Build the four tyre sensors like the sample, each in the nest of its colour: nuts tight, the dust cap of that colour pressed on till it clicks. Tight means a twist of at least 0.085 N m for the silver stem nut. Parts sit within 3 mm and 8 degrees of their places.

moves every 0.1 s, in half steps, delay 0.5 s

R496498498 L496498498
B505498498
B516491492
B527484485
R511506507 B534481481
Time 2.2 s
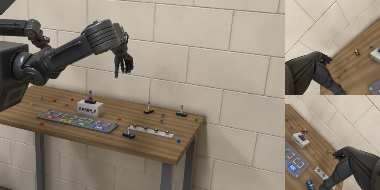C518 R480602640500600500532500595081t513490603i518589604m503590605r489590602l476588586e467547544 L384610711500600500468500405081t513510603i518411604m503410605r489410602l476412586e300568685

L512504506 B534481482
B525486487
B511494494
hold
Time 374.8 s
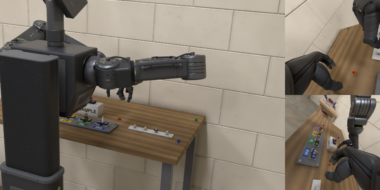C518 R493636654499600501438499579028t513519604i520560605m505560605r492534555l483533550e548578576 L475645688499600500421500439040t513490605i520438606m505438606r492467555l482467550e387573687

R575592483499544498500 Lt500501501i501497501m500497501r500500501l500500501
R546584489500534497500
R525566492500526497500
R509540495 Lt500501500i500499500
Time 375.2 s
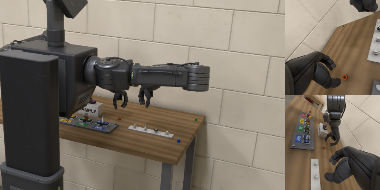C518 R514642650499600500463499593031t513517604i520561605m505561605r492534555l482533550e548583560 L480659686500600500421500439026t513481604i519443604m505443604r491466554l482467549e394583686

hold
hold
hold
hold
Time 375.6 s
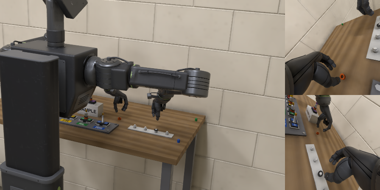C518 R523655648499600500482500598031t513517604i520561605m505561605r492534556l482533550e547585558 L480661685500600500421500439029t513481605i520440605m505440605r491466555l482467550e394584686

L497516497
L495532497
L495542497e499544498
L496542498e496550498
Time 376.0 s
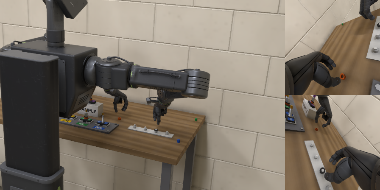C518 R524658648500600500486500599031t513517604i520561605m505561605r492534556l482533550e548586558 L480661686500600500421500439030t513482605i520440605m505440605r491466555l482467550e394584686

L496540498e497548497
L496534498e502538496
L499520498
L499510498
hold
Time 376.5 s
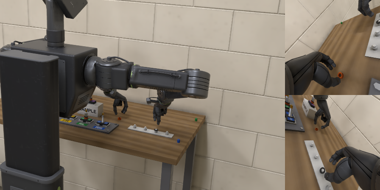C518 R524658648500600500486500599031t513517604i520561605m505561605r492534556l482533550e548586558 L480666685500600500421500439030t513482605i520440605m505440605r491466555l482467550e394589686

Lt500497500i500502500m500503500
Lt500495500i500505500m500505500
Lt500495500m500505500
Lt500495500i500505500m500505500
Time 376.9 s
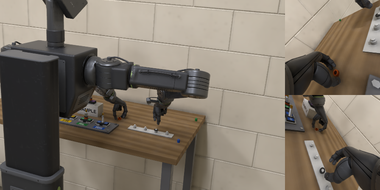C518 R524658648500600500486500599031t513517604i520561605m505561605r492534556l482533550e548586558 L479671685500600500421500439030t513482605i520440605m505440605r491466555l482467550e394594686

Lt500495500i500505500m500505500
Li500505500m500505500
Lt500495500i500505500m500505500
Lt500495500i500505500m500505500
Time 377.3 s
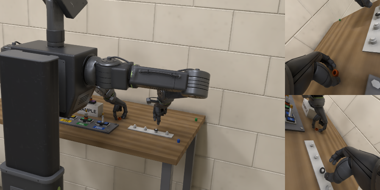C518 R524658648500600500486500599031t513517604i520561605m505561605r492534556l482533550e548586558 L479671685500600500421500439026t513480605i520442605m505442605r491466555l482467550e394594686

Lt500499500i500505500m500500499
Lt500494498i499502499m500502498
Lt500490496i499503498m500504497r500500498l501500498
Lt501489496
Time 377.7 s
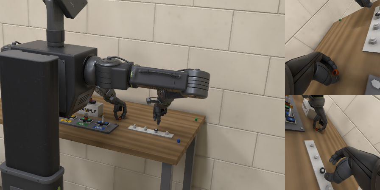C518 R524658648500600500486500599031t513517604i520561605m505561605r492534556l482533550e548586559 L479671685500600500421500439014t513475605i520448605m505448605r491466555l482467550e394594686

L496498498t501490497i499504498r500500497
L497486497i499505499m500505499l501500498
L497472497r500500498
L497454497r500500498l501500498
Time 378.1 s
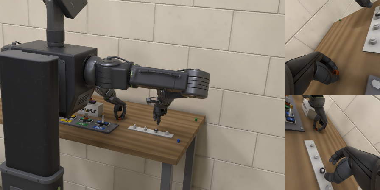C518 R524658648500600500486500599031t513517604i520561605m505561605r492534556l482533550e548586559 L480671685500600500421500439012t513475605i520450606m505450605r491466555l482467550e394594686

L495438497
L491414492i499505498r500500498l500500498
L484392482e481426506
L474380467r500500498l500500498e473418505
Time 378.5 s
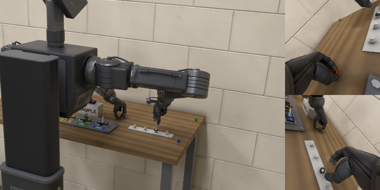C518 R524658648500600500486500599031t513517604i520561605m505561605r492534556l482533550e548586558 L479670685500600500421500439011t513473604i520450605m506450605r492466552l483467547e393593686

L461380449e467418502
L445398431e463430500
L432424413e465448499
L426468405r500499499l500499499e472474501
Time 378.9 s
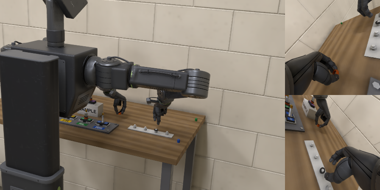C518 R524658648500600500486500599031t513517604i520561605m505561605r492534556l482533550e548586558 L479660684501600500421501439010t513473604i520450605m506450606r492467550l483467545e391585687

L426510408
L441546426
L460566450
L478566471t501491498r500499499l500499500
